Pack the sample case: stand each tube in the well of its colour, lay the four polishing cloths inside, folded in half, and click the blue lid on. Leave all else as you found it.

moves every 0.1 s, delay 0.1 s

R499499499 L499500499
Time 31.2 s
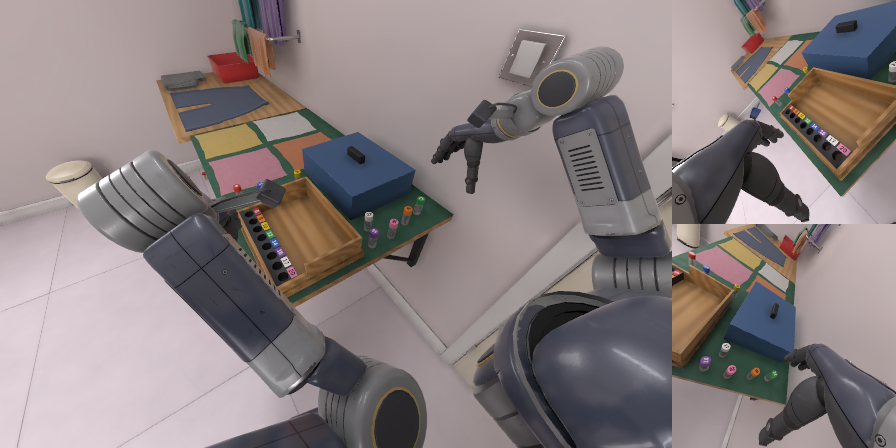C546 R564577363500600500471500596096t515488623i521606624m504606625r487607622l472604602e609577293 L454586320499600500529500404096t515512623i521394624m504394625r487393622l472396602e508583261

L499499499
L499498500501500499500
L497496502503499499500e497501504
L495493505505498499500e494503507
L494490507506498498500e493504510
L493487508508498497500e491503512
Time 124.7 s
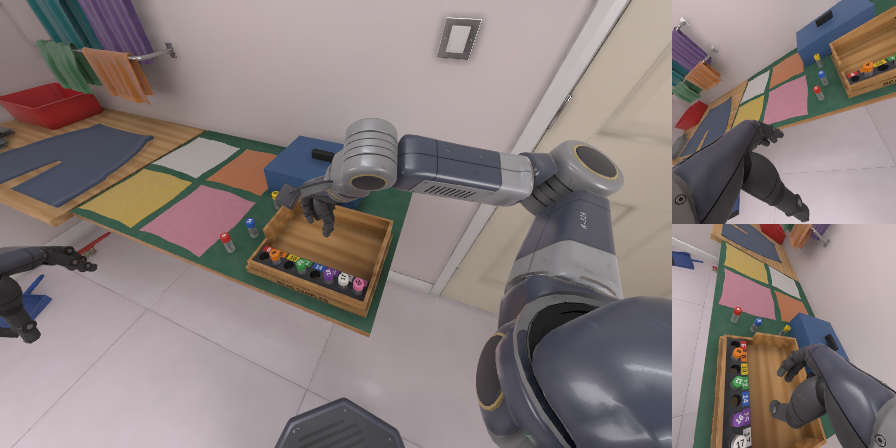C546 R492591339500600499448501585035t515522624i524572625m506572625r490540566l479539559e585554325 L389591299500600500500500400096t515512623i521394624m504394625r487393622l472396602e380584208

B528569438
B527568438
B527567439
B527566441
B526565442
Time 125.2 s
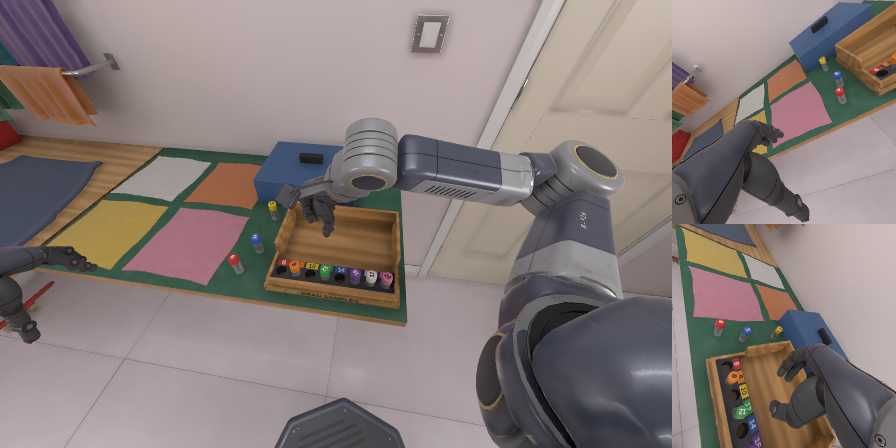C546 R492591339500600499448501585035t515522624i524572625m506572625r490540566l479539559e585554325 L389591299500600500500500400096t515512623i521394624m504394625r487393622l472396602e380584208

B525563443
B524560445
B523558448
B521555451
B520552453
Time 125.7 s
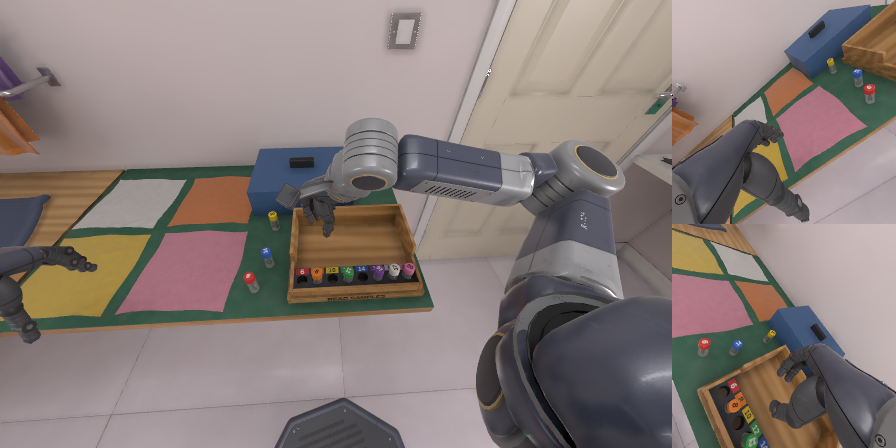C546 R492591339500600499448501585035t515522624i524572625m506572625r490540566l479539559e585554324 L389591299500600500500500400096t515512623i521394624m504394625r487393622l472396602e379584208

B519549456
B518546459
B516542463
B514537466
B512533470
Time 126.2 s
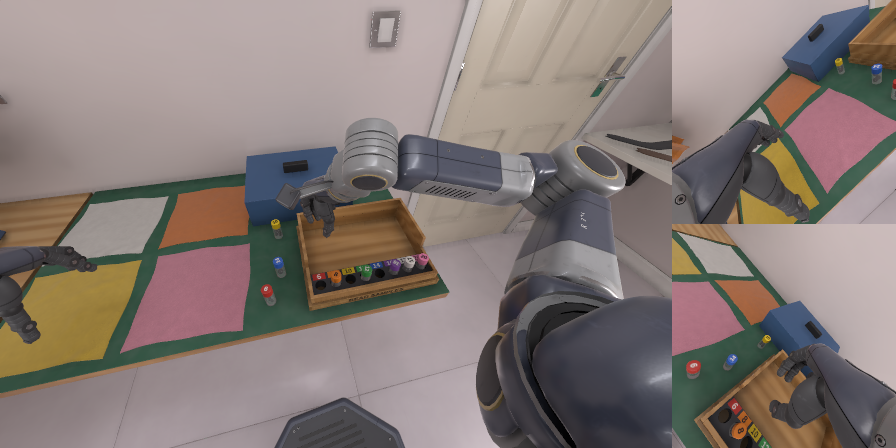C546 R492591338500600499448501585035t515522624i524572625m506572625r490540566l479539559e585554324 L389591299500600500500500400096t515512623i521394624m504394625r487393622l472396602e378583209

B510529474
B509525478
B507520482
B506515487
B504510491
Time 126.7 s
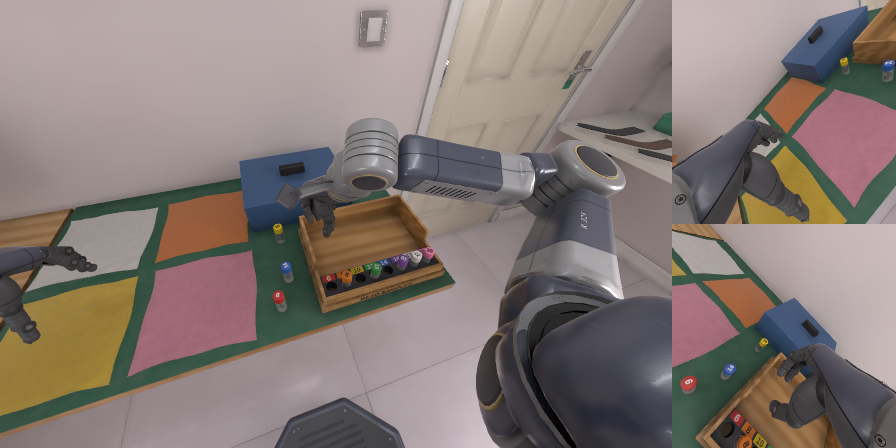C546 R492591338500600499448501585035t515522624i524572625m506572625r490540566l479539559e585554323 L389591299500600500500500400096t515512623i521394624m504394625r487393622l472396602e377583210

B502506495
hold
hold
hold
hold
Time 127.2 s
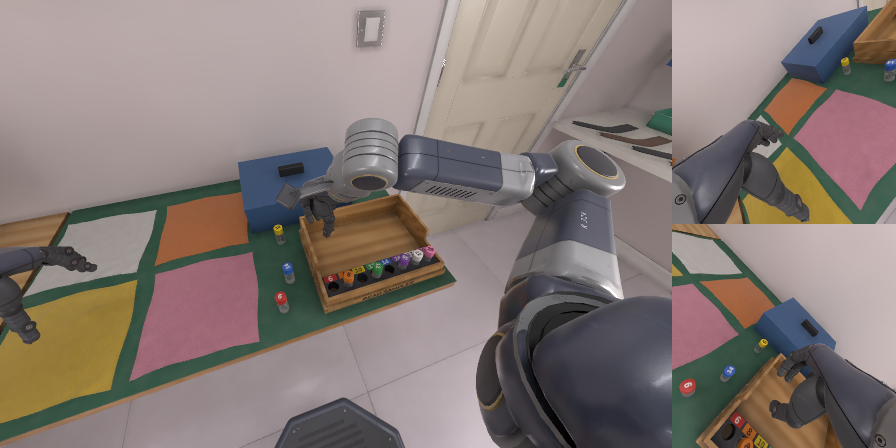C546 R492591338500600499448501585035t515522624i524572625m506572625r490540566l479539559e584554323 L389591299500600500500500400096t515512623i521394624m504394625r487393622l472396602e375584210

hold
hold
hold
R497503495t500498500i500501500m500502500
R492507489
R487511483i500501500
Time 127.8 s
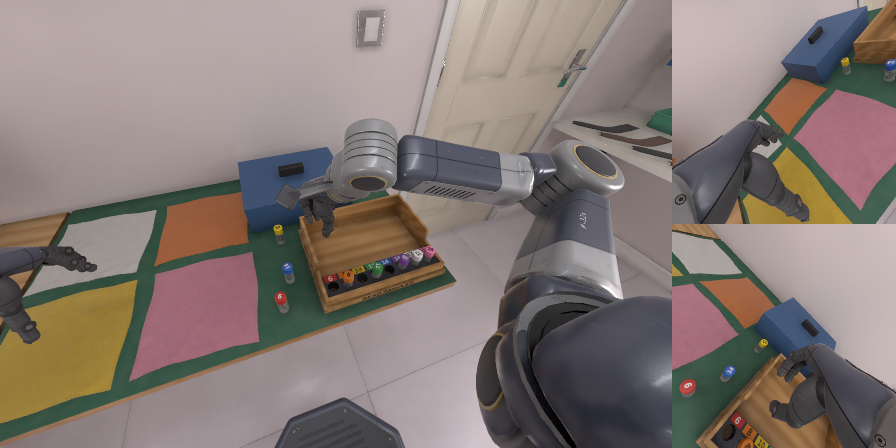C546 R491592338499600499448501585036t515521624i524572625m506572625r490540566l479539559e583554323 L389591299500600500500500400096t515512623i521394624m504394625r487393622l472396602e375584210

R483513480500499500500
R481514478
R482515477e472499510
R482515477501499500500e473500510
R482515478e471501509
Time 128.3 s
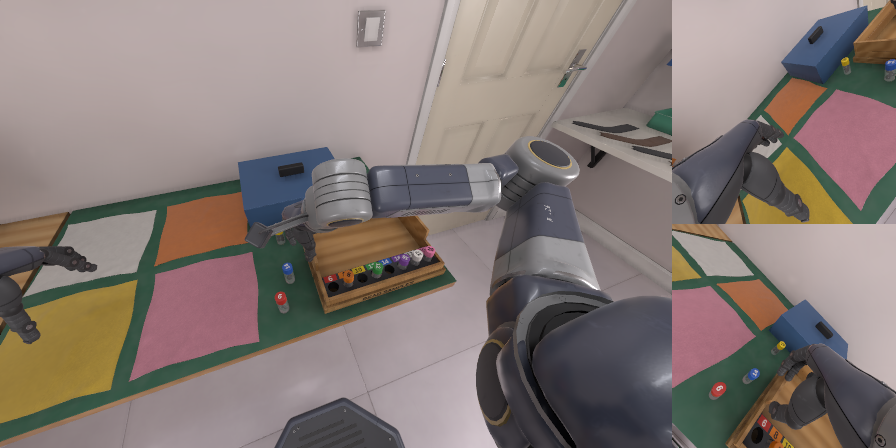C546 R482599328500600499447501585039t515520624i524573625m506574625r490540566l479539559e572555328 L389591299500600500500500400096t515512623i521394624m504394625r487393622l472396602e375584210

R482515478
R482515478
R484519481
R488524485500499500500
R494528491e487513502
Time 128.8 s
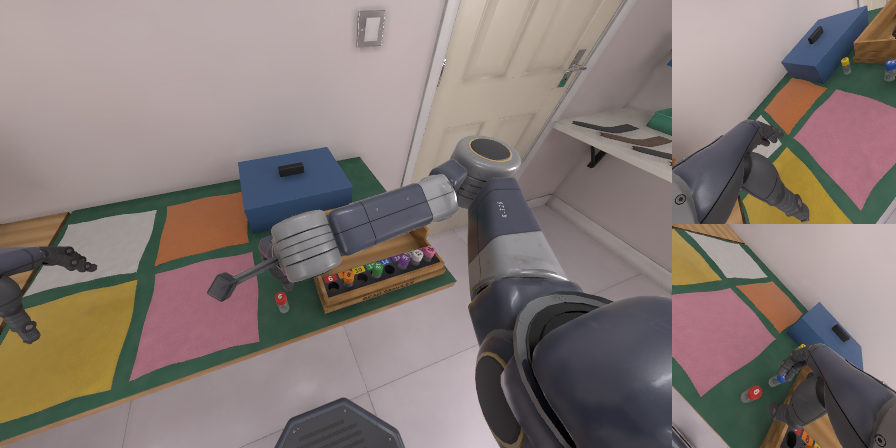C546 R472608317500600500446500584039t515520624i524573625m506574625r490540566l479539559e555557333 L389591299500600500500500400096t515512623i521394624m504394625r487393622l472396602e376584210

R499530496e494513501 Le500501501
R501528499e497513499
R501524499
R501518499
R501512499
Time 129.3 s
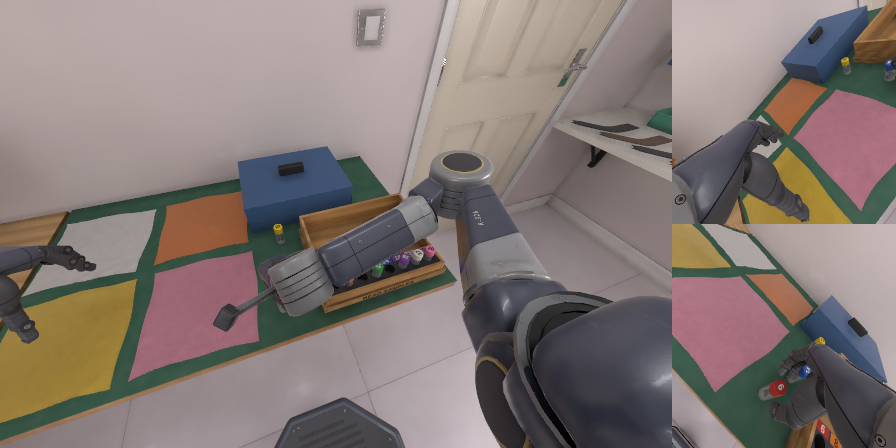C546 R470622314500600500446500584039t515520624i524573625m506574625r490540566l479539559e551563333 L389590299500600500500500400096t515512623i521394624m504394625r487393622l472396602e375583211

R502506499
hold
R501500500
hold
hold
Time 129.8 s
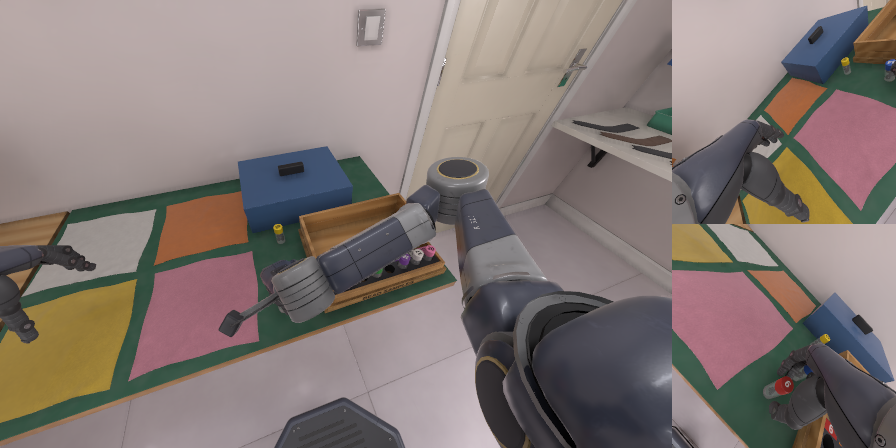C546 R470626314500600500446500584039t515520624i524573625m506574625r490540566l479539559e551566333 L389590299500600500500500400096t515512623i521394624m504394625r487393622l472396602e375583211

hold
Rt500509500i500492500m500492500
R500499500t500503500i499500500m500499500
Rt501506500i499498500m500498500r500501498l500500498
Rt500504500i500495500m500495500r500501500l500499500
Ri500496500m500495500l500500501
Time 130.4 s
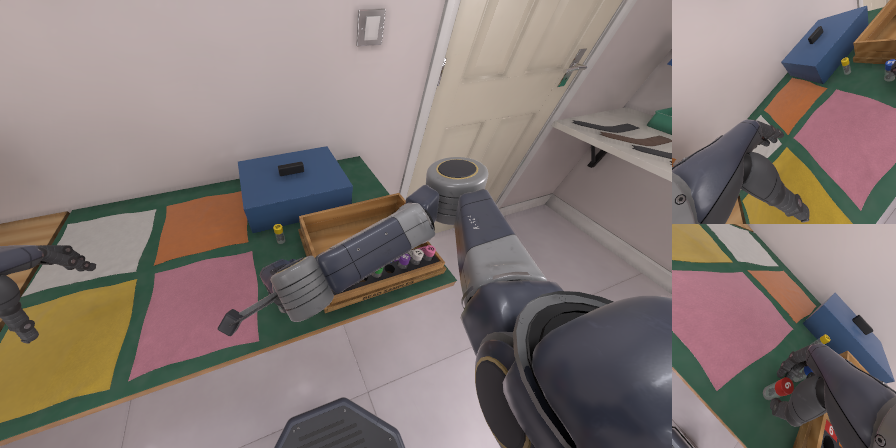C546 R469626315500600500446500584031t515525624i523571625m506571625r490540566l479539559e551566333 L389590299500600500500500400096t515512623i521394624m504394625r487393622l472396602e375583211

Rt500504500i500495500m500495500r500500501l500500501
Rt500501500i500499500m500499500
Rt500504499i500498500m500498500r500500498l500500498
Ri500498499m500498499r500500497l501500497
Rt500504499r500500497
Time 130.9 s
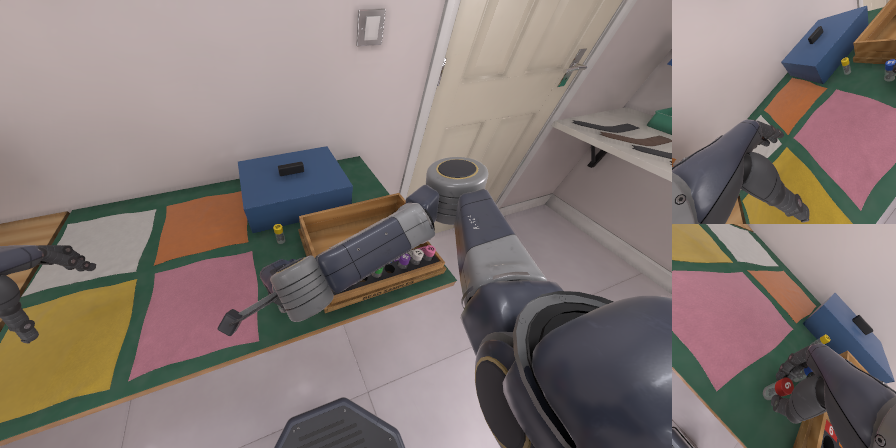C546 R469626315500600500446500584020t515530624i524565625m506565625r490541566l479539559e551566333 L389590299500600500500500400096t515512623i521394624m504394625r487393622l472396602e375583211

Rm500497499r500500497l501501498
Ri500498500r500500497l500501498
hold
Rm500498499r500501498l500501499
hold
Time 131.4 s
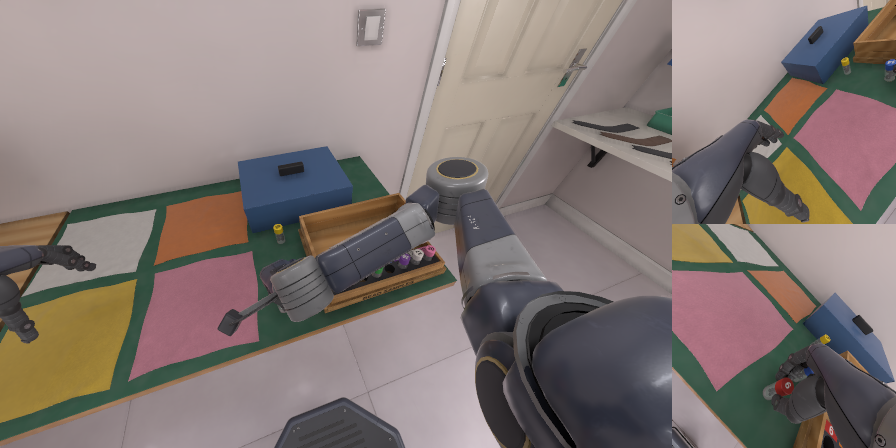C546 R469626315500600500446500584019t515530624i524564625m506564625r490540561l479540555e551566333 L389590299500600500500500400096t515512623i521394624m504394625r487393622l472396602e375583211

hold
R501493499
R501484499
R502474500e501483500
R504469500
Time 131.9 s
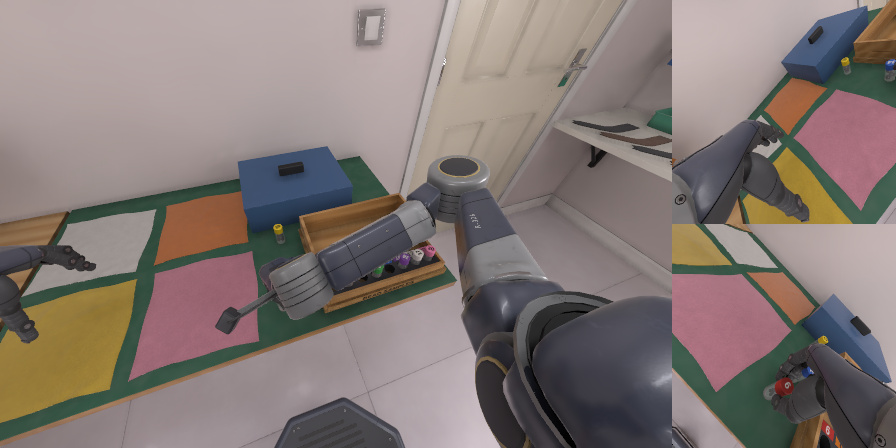C546 R469623314500600500446500584019t515530624i524564625m506564625r490541560l479541555e551564333 L389590299500600500500500400096t515512623i521394624m504394625r487393622l472396602e375583211

R511470502500501500500
R519476505500502500500
R527485508500503500500
R532494509500503500500e536495492
R533498509500503500500
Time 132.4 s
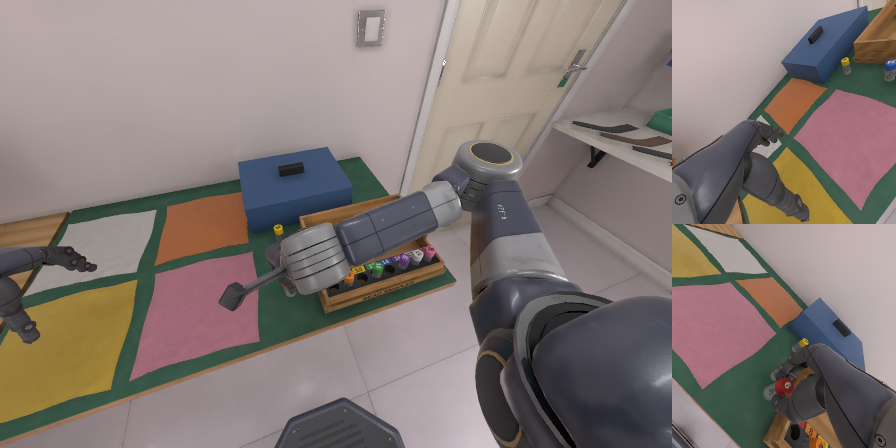C546 R477610317500600500448500585019t515530624i524564625m506564625r490541560l479541555e560558332 L389591299500600500500500400096t515512623i521394624m504394625r487393622l472396602e376584211

R534499509500504500500
R534500510500504499500
R532502509500503499500e537500482
R524508506500502500500e530504485
R516513504e520508489
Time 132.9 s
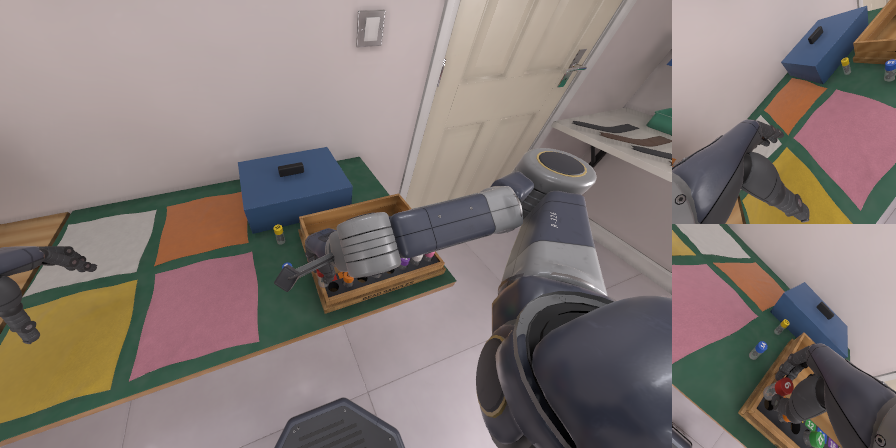C546 R494610322500600500454500589019t515530624i524564625m506564625r490541560l479541555e581557324 L389591299500600500500500400096t515512623i521394624m504394625r487393622l472396602e375584211

R508514502t501504499m500498500e509508495
R503513500e502506499
hold
R500501499
hold
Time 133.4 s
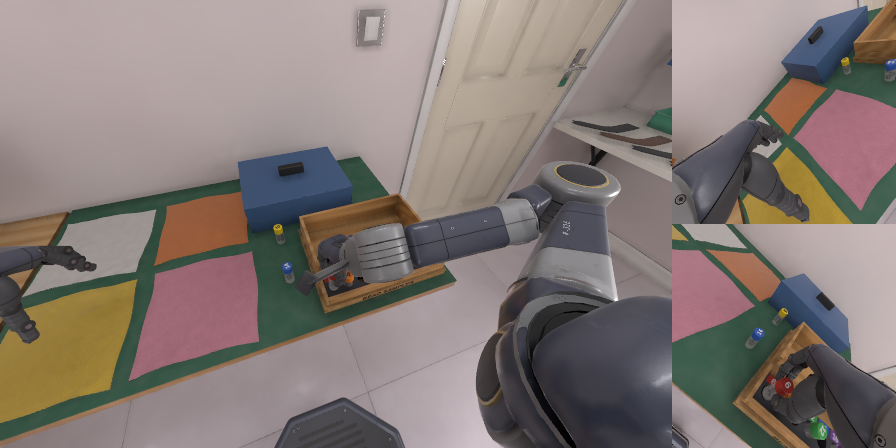C546 R499616323500600500454500589019t516531624i524564625m506564625r490541560l479541555e587561321 L389591299500600500500500400096t515512623i521394624m504394625r487393622l472396602e375583211

R501500499
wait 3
R500500500
R500501501
R500502501
R501504500
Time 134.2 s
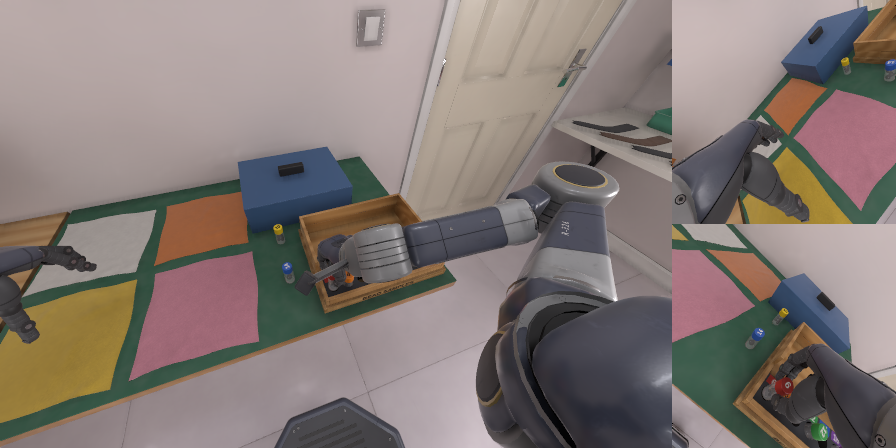C546 R498617323500600500454500589019t516531624i524564625m506564625r490541560l479541555e587561321 L389591299500600500500500400096t515512623i521394624m504394625r487393622l472396602e375584211

R501505500
R501505500
R501505499
R500505499
R500506499
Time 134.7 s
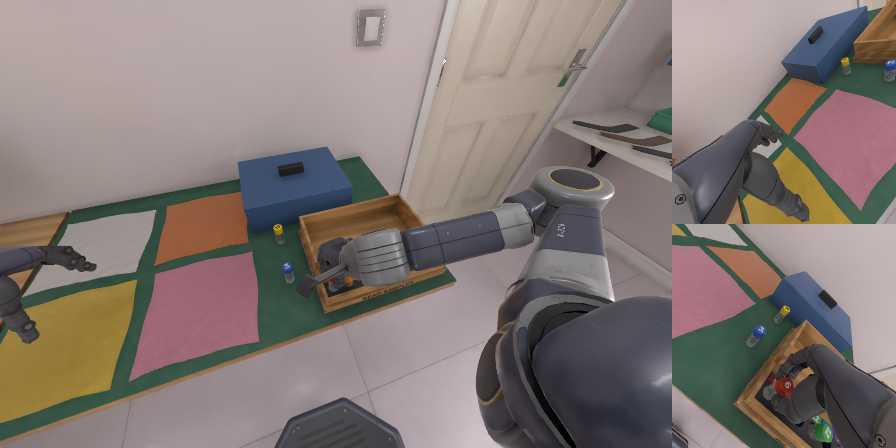C546 R498619324500600500454500589019t516531624i524564625m506564625r490541560l479541555e587563321 L389591299500600500500500400096t515512623i521394624m504394625r487393622l472396602e375584211

R501506499
R501505499
R501504499
R501504499
R501503499
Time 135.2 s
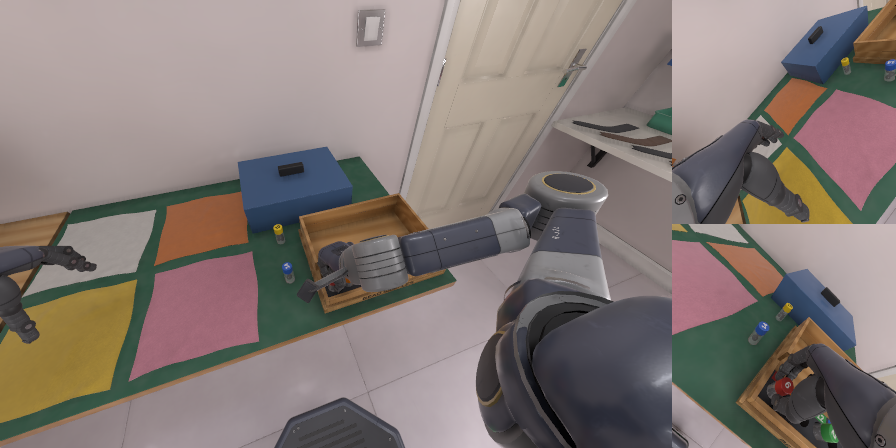C546 R498622323500600500454500589019t516531624i524564625m506564625r490541560l479541555e587565321 L389591299500600500500500400096t515512623i521394624m504394625r487393622l472396602e375584211

hold
hold
R500500500t499503499
Rt500502500i500499500m500499500
R501500499t500499500i500501500m500501500
Rt500498500i500502500m500502500
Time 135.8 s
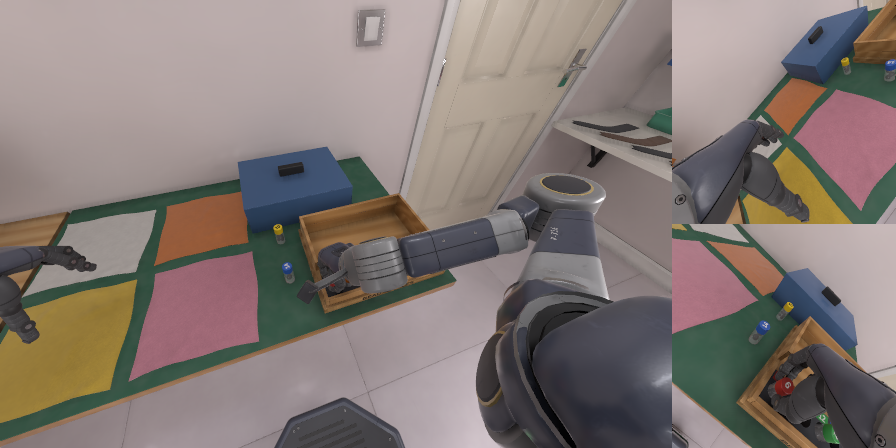C546 R498623324500600500454500589019t515530624i524564625m506564625r490541560l479541555e587565321 L389591299500600500500500400096t515512623i521394624m504394625r487393622l472396602e375584211

Rt500497500i500503500m500503500
Rt500496500i500504500m500504500
Rr500500502l500500502
Rr500499503l500498503
Rt500499500r500498503
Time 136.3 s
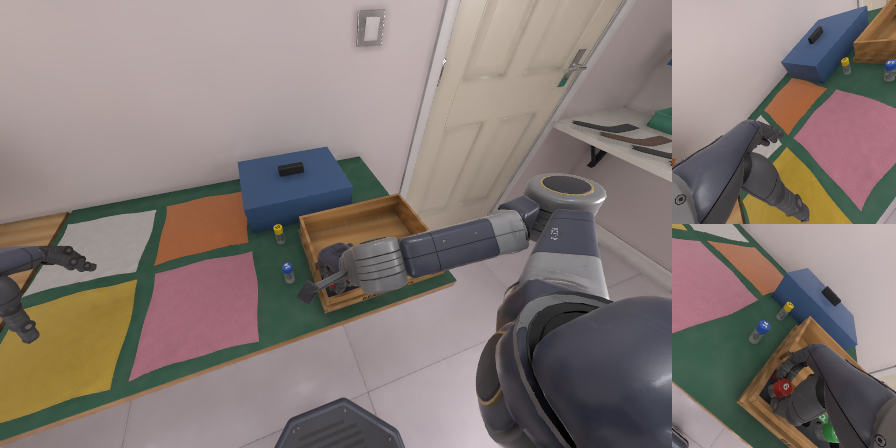C546 R498623323500600500454500589028t515526624i524568625m507569626r490541561l479541555e587566321 L389591299500600500500500400096t515512623i521394624m504394625r487393622l472396602e375584211

Rt500499500r500499503l500499503
hold
hold
R500492499t500495500i500505500m500505500r500500501
R500484499
R500476499m500503500e499484501
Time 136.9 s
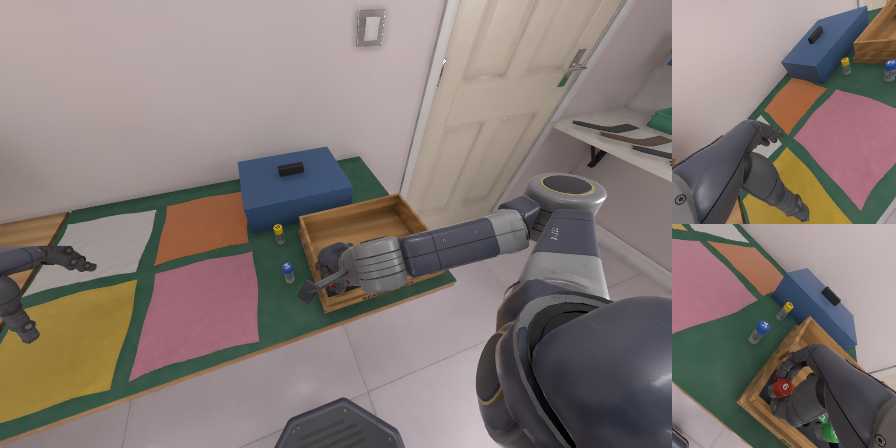C546 R498622323500600500454500589032t515524624i524570625m507570626r490540565l478539559e587565321 L389591299500600500500500400096t515512623i521394624m504394625r487393622l472396602e375584211

R499471500i500501500e497481502 Le500498500
R488476504e487486508
R477486508e475494514
R471494510500501500500e467495516
R469498511
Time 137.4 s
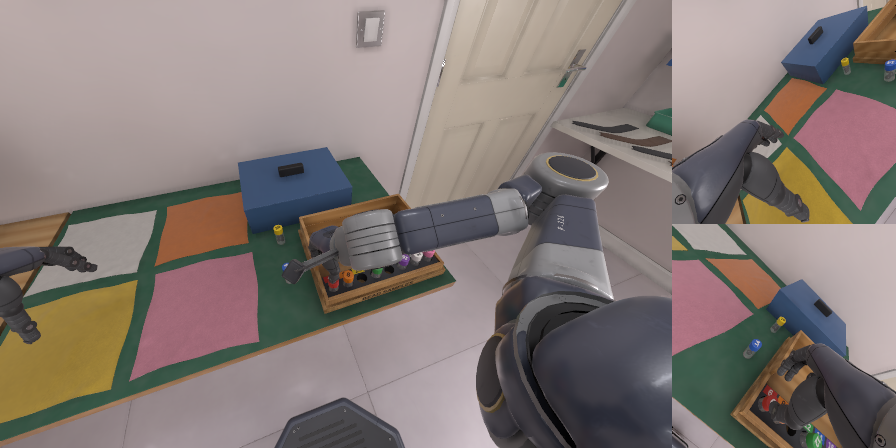C546 R495611325500600500454500589039t515520624i524574625m507573626r490540566l478539559e581558325 L388591299500600500500500400096t515512623i521394624m504394625r487393622l472396602e375584211

R469499511
R470500510
R471503510
R472506510
R481516506e482507505
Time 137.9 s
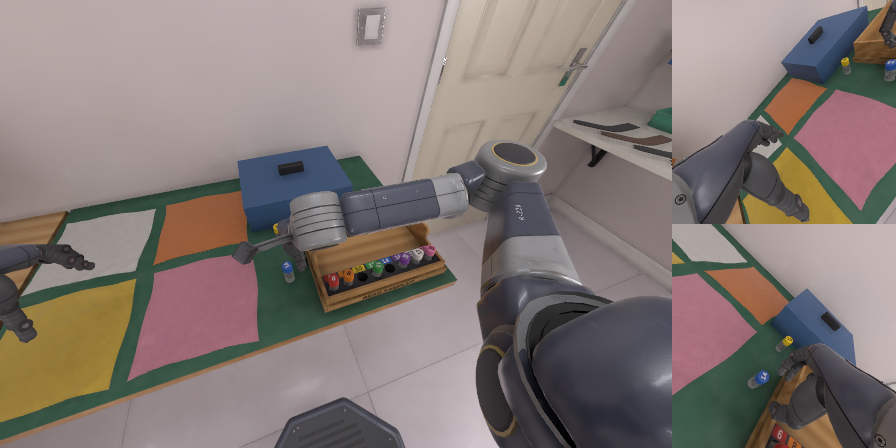C546 R476610332501600500455500589039t515520624i524574625m507573626r490540566l478539559e564557331 L389590299500600500500500400096t515512623i521394624m504394625r487393622l472396602e375583211

R491525502e492512502
R498528501e497515500
R501526499e501515500
R501519499e501510500
R501513499e501508500
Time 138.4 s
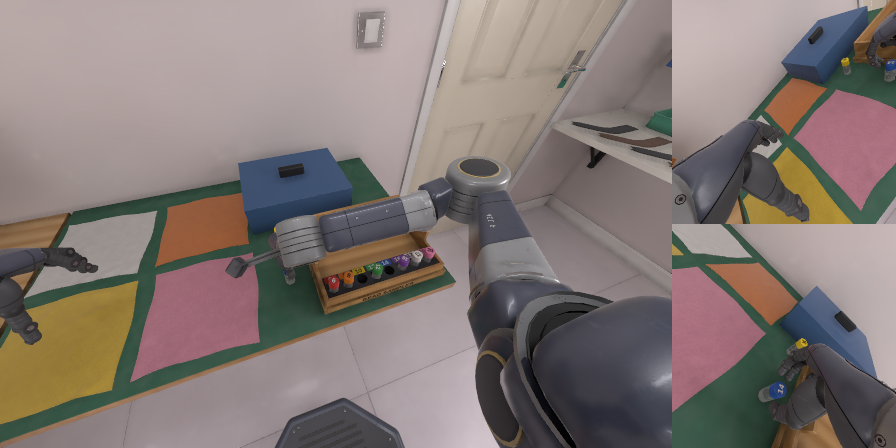C546 R470624334500600500455500589039t515520624i524574625m507573626r490540566l478539559e558565332 L389592299500600500500500400096t515512623i521394624m504394625r487393622l472396602e376584210

R501505500e501502500
hold
hold
hold
Rt500508500i500492500m500491500
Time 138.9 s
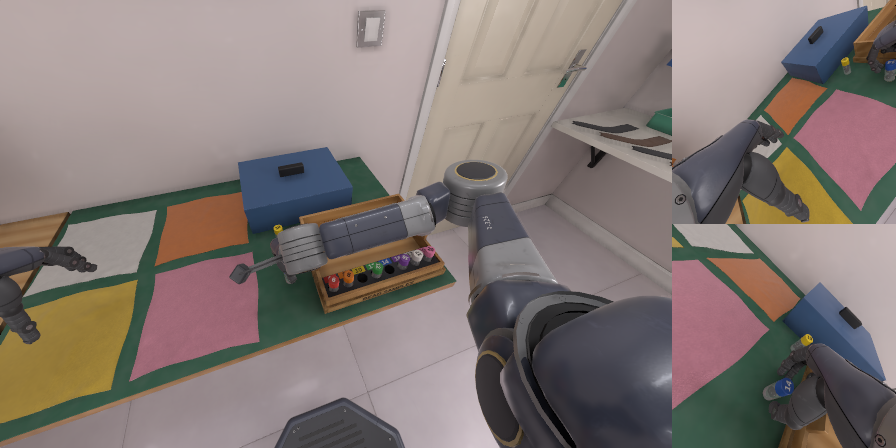C546 R471627334500600500455500589039t515520624i524574625m507573626r490540566l478539559e558566332 L389591299500600500500500400096t515512623i521394624m504394625r487393622l472396602e375584210

Rt500502500i500499500m500498500
Rt500505500i499498500m500497499r500501498l501500498
Rt500504500i500495500m500494500r500500501l501500500
Rt500504500i500495500m500495500r500500501l500500501
Rt500504500i500495500m500495500
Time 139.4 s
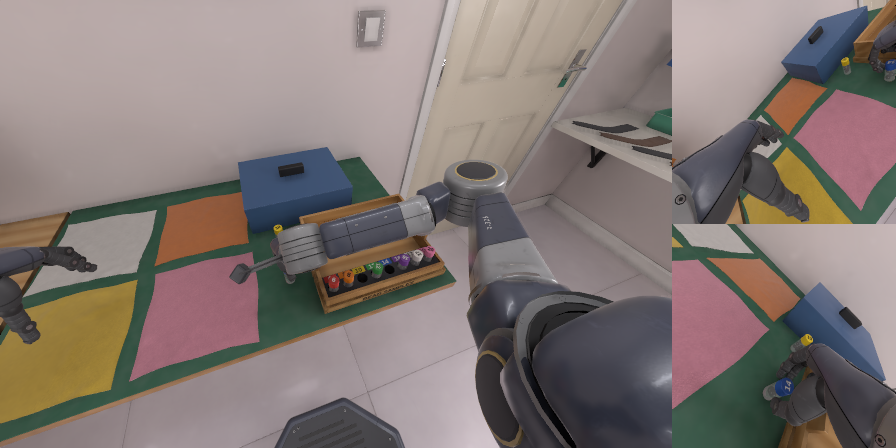C546 R471627334500600500455500589025t515527624i524567626m507566626r490540565l479539559e558566332 L389591299500600500500500400096t515512623i521394624m504394625r487393622l472396602e375584210

Rt500504500i500496500
Rt500501500i500499500
R502500499t500503499i500499499m500497499r500500498l500500498
Rr500500497
Rt500504499i500497500m500496499l501500497
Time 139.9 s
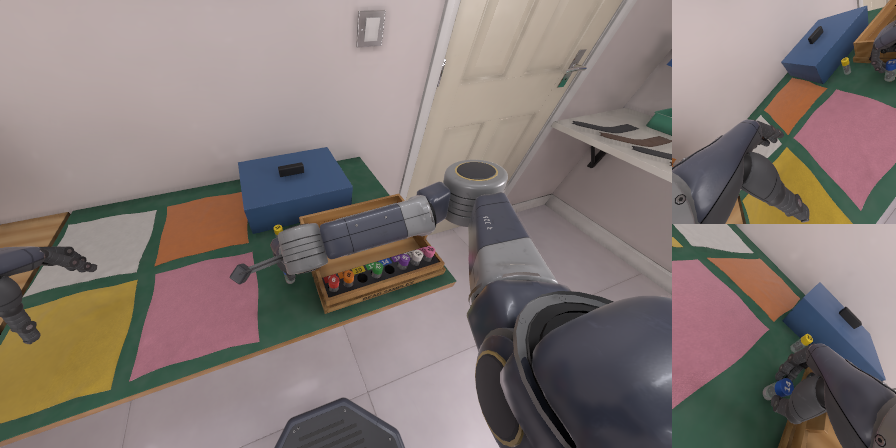C546 R471627334500600500455500589020t515529624i524564625m507563625r490540565l478539559e558566332 L389591299500600500500500400096t515512623i521394624m504394625r487393622l472396602e375584210

Rr500500497
Rl500501498
Ri499499499r499501498
Rt500504499l500501499
hold
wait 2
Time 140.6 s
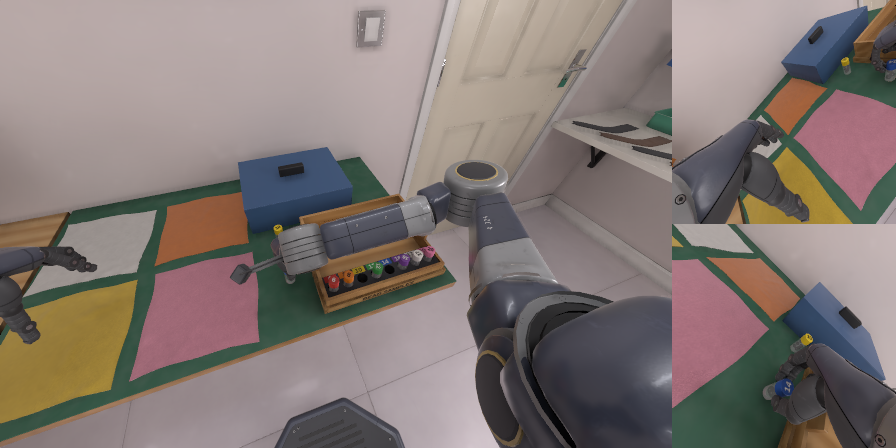C546 R471627334500600500455500589019t515529624i523563625m507562625r490541560l478541555e558566332 L389591299500600500500500400096t515512623i521394624m504394625r487393622l472396602e375584210

Rt500505499r500501499l500500499
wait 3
R501492500
R501484500
R501475499
R501468499
R501465499e502480500 Le500501501
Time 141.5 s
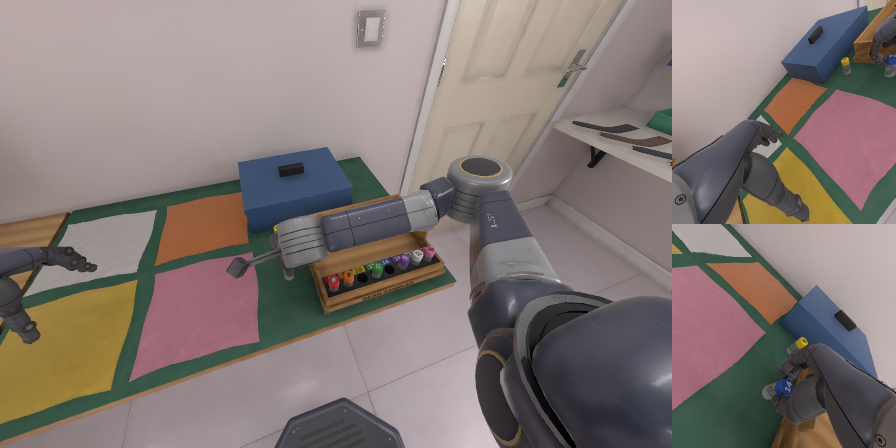C546 R471621334500600500455500589019t515529624i523563625m507563626r490542560l478541554e559564332 L389591299500600500500500400096t515512623i521394624m504394625r487393622l472396602e375584210

R504466499e503479499
R512471500
R521477501500501500500
R529486501
R534494500500501500500e534497489
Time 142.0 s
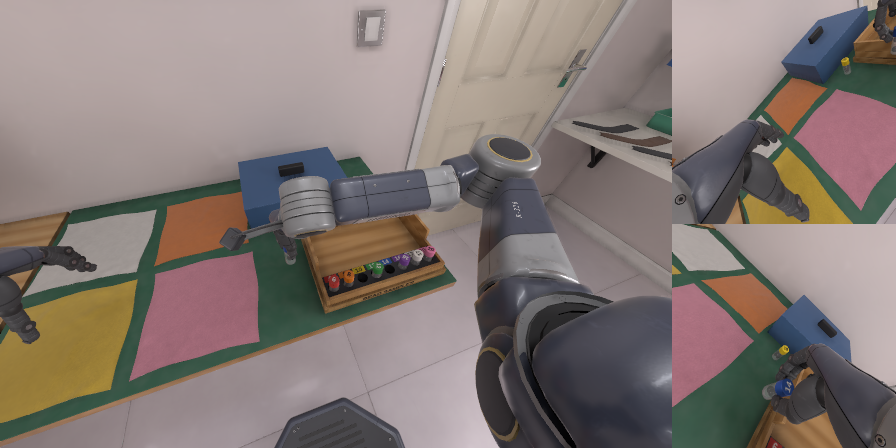C546 R476604334500600500456500590019t515529624i523563625m507563626r490542560l478541554e564555331 L389591299500600500500500400096t515512623i521394624m504394625r487393622l472396602e376584211

R535499500500502500500
R535499501
R535500501500501500500
R535500501500501500500e536503479
R534500501500502500500e536501477
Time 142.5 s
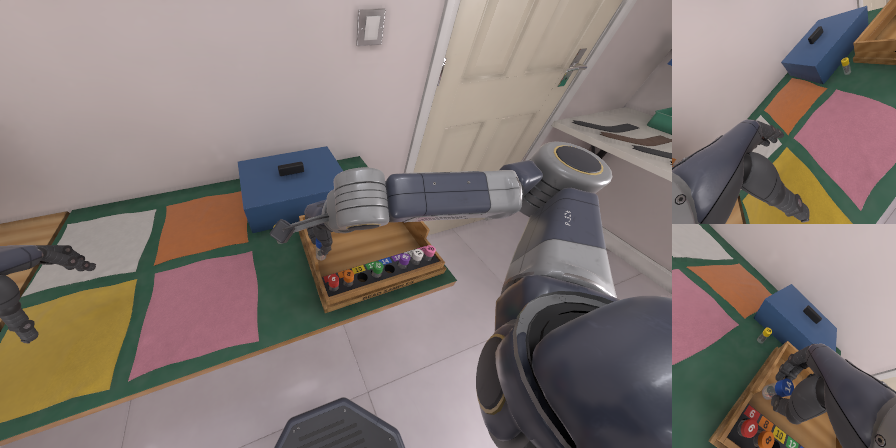C546 R492602334500600501458499591019t515529624i523563625m507563626r490542560l478541554e583555323 L389590299500600500500500400096t515512623i521394624m504394625r487393622l472396602e375583211

R534500500
R535500500500502500500
R535499501
R535499501500501500500
R535500500500501500500e528506461
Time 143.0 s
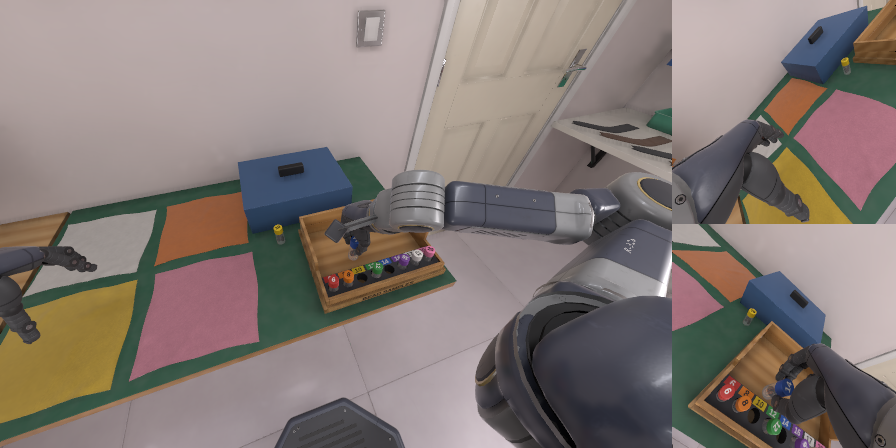C546 R512603335500600501461499592019t515529624i523563625m507563626r490542560l478541554e602559307 L389591299500600500500500400096t515512623i521394624m504394625r487393622l472396602e375584211

R534500500500502500500e525504461
R533502501e521507461
R529510501500501499500e517511465
R523519500499501500500
R513523500500501500500
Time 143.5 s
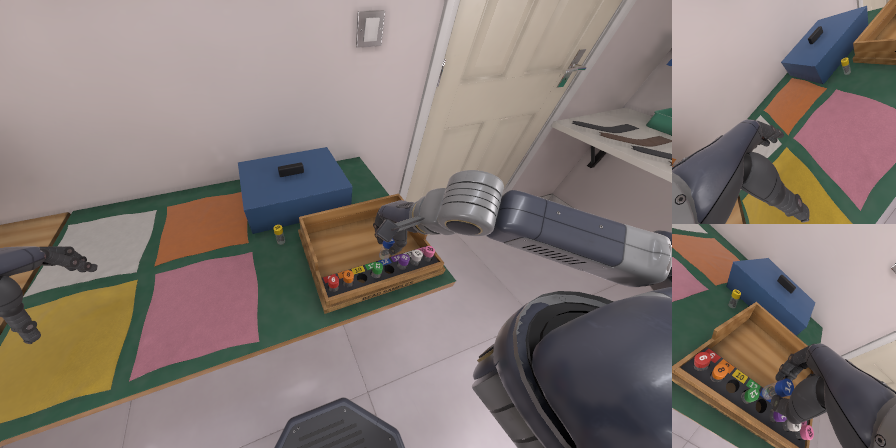C546 R530605335500600501463499593019t515529624i523563625m507563626r490542560l478541554e615564286 L388591299500600500500500400096t515512623i521394624m504394625r487393622l472396602e375584211

R505523500
R501519499
R500513499500500500500
R500506498
hold
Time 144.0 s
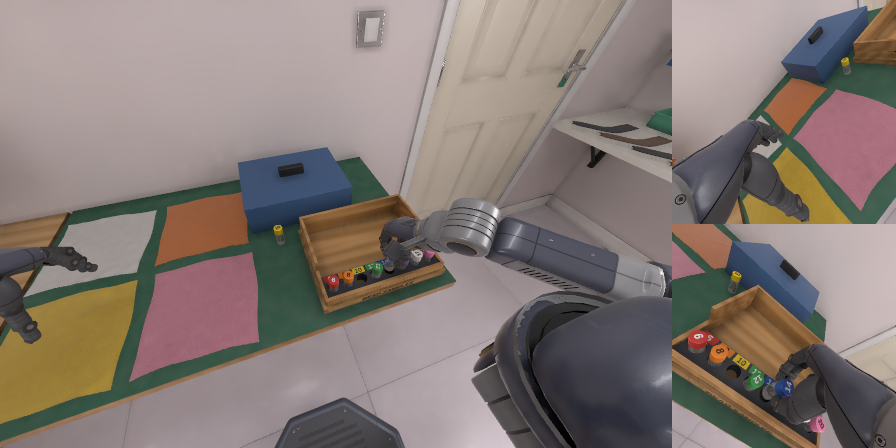C546 R533616335500600500463500593019t515529624i523563625m507563626r490542560l478541554e616571280 L388591299500600500500500400096t515512623i521394624m504394625r487393622l472396602e375584211

R500500499
hold
hold
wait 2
R501499500500500499500
R500499500500500498500
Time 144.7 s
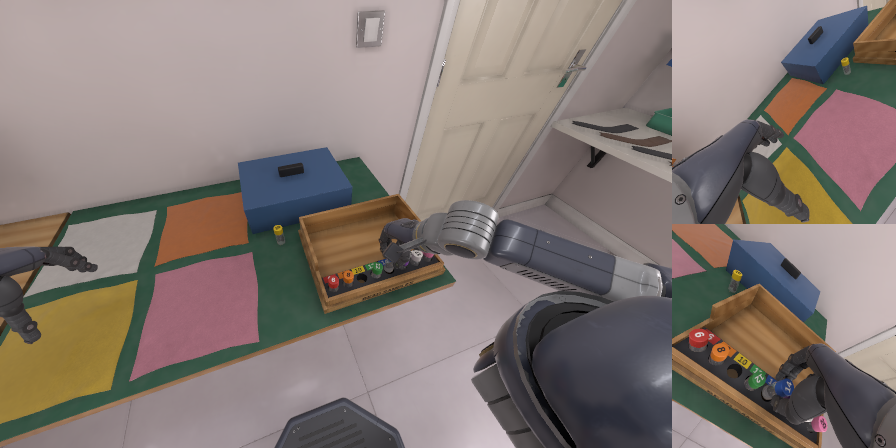C546 R533617335500600500463500593019t515529624i523563625m507563626r490542560l478541554e616572280 L388591299500600500500500400096t515512623i521394624m504394625r487393622l472396602e375584211

R500500500500500498500t499504499i500499500m499496498
R500500499500500498500
R500501499500500497500
R500502499
R500504499
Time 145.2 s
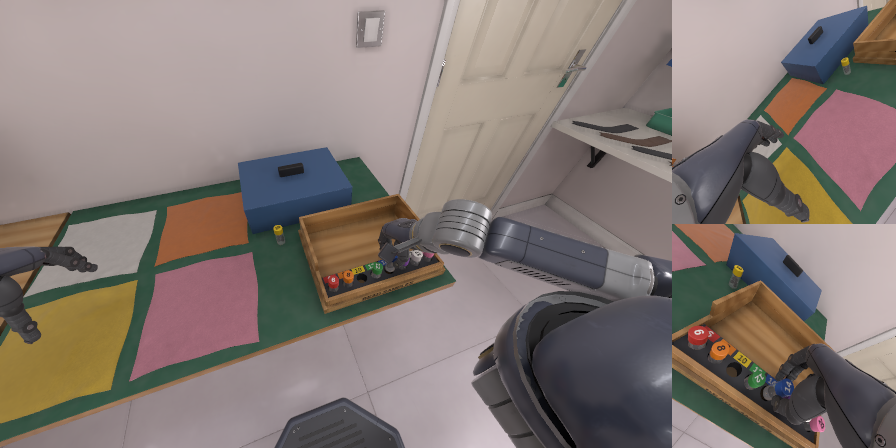C546 R533617335504600500463502593019t515529624i523563625m506562625r490542560l478541554e615571284 L388591299500600500500500400096t515512623i521394624m504394625r487393622l472396602e375584211

R500505499
R501505499
R501505499e499501500
R500505499
R500505500
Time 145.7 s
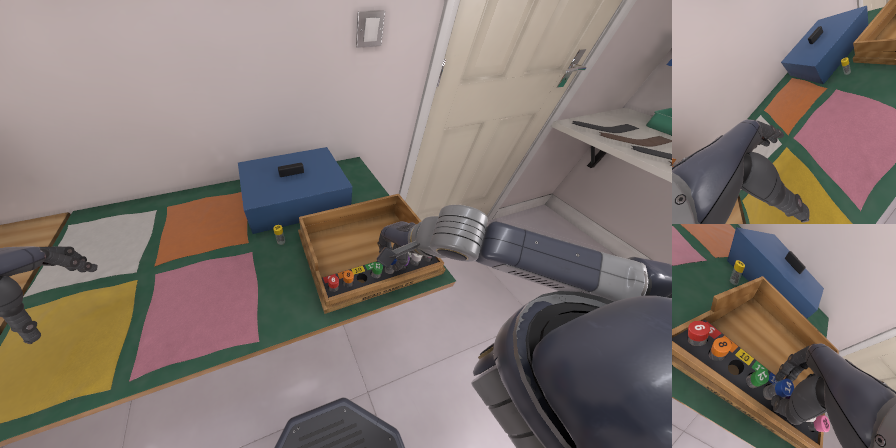C546 R533620335505600500463502593019t515529624i523563625m506562625r490542560l478541554e615571284 L388591299500600500500500400096t515512623i521394624m504394625r487393622l472396602e375584211

R500505500
R501506499
R501505499
R501504499
R500503499
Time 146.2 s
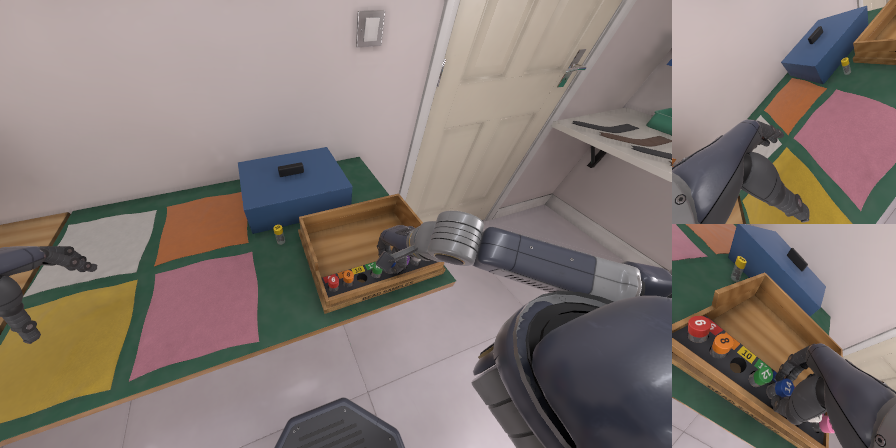C546 R533623335505600500463502593019t515529624i523563625m506562625r490542560l478541554e615573283 L388591299500600500500500400096t515512623i521394624m504394625r487393622l472396602e375584211

R500502499
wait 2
Rm500497499
Rt500502500m500499500
Rt500499500i500501500m500501500
Rt500498500i500502500m500502500
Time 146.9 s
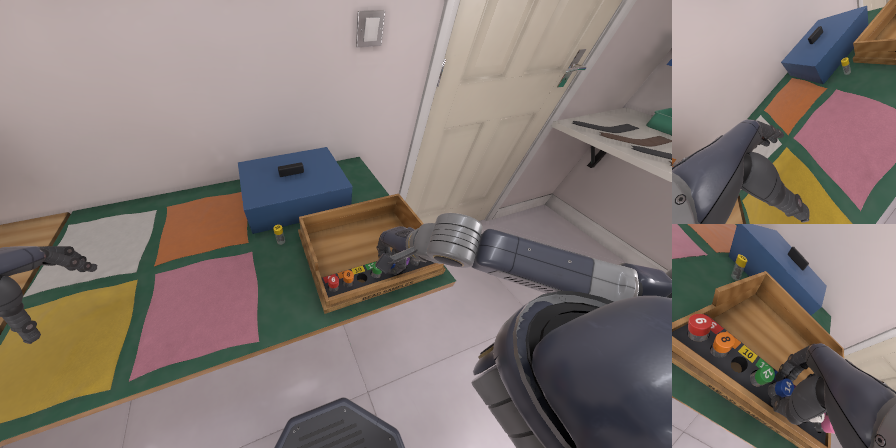C546 R533624335505600500463502593019t515529624i523563625m506562625r490542560l478541554e615574283 L388591299500600500500500400096t515512623i521394624m504394625r487393622l472396602e375584211

Rt500497500i500503500m500503500
Rt500496500i500504500m500504500
Rt500498500i500504500m500505500r500500502l500500502
Rt500499500l501499503
hold
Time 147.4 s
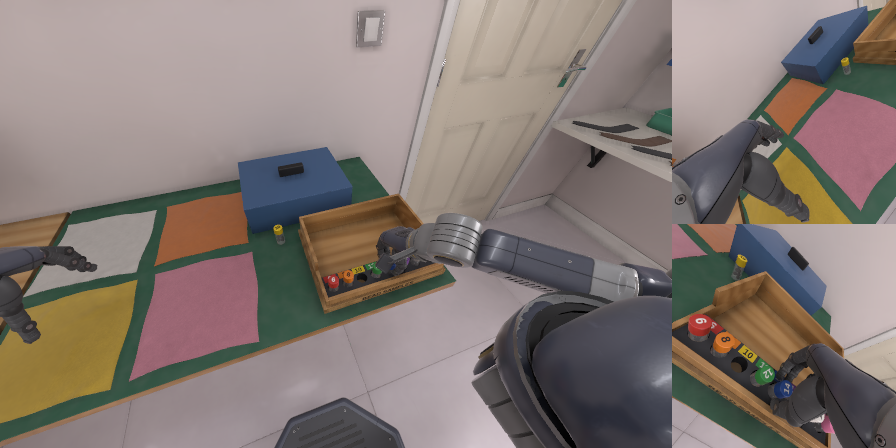C546 R533624335505600500463502593028t515525624i523568625m506567625r490542561l478540555e615574283 L388591299500600500500500400096t515512623i521394624m504394625r487393622l472396602e375584211

Rr500500502l501499503
Rr500500502l500500502
Rr500500502l500500502
hold
Rt501499500i500501500m500501500r500499501
R501495499t501498500i500503500m500502500r500499501
R501487499t500498500
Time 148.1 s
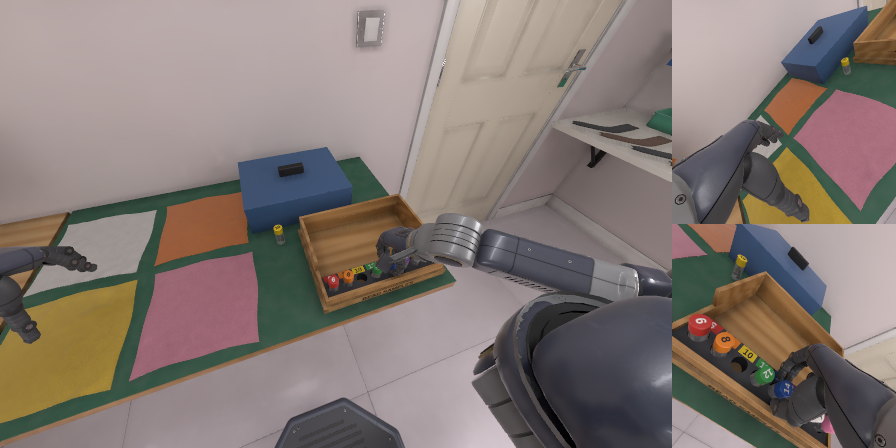C546 R533624335505600500463502593030t515524624i523569625m506570625r490541565l478539559e615574283 L388591299500600500500500400096t515512623i521394624m504394625r487393622l472396602e375584211

R500477499r500499501e501484505
R500469499t500499500e499479507
R493470503e494480517
R481478507e488485531
R472488511e480490541
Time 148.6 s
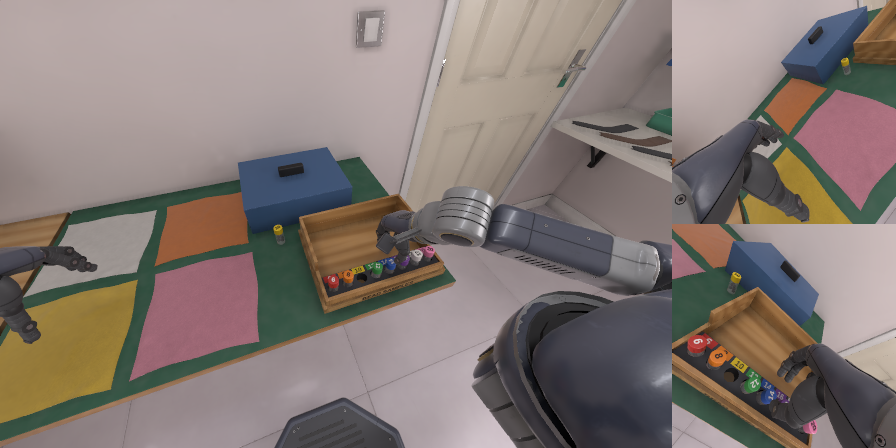C546 R531610337505600500464501593034t515522624i524572625m506571625r490540566l478539560e614566287 L388591299500600500500500400096t515512623i521394624m504394625r487393622l472396602e375584211

R468496513500500501500e474495542
R467499513e473497539
R467500512e470498537
R467499512e469498534
R467499512500500501500e470499529
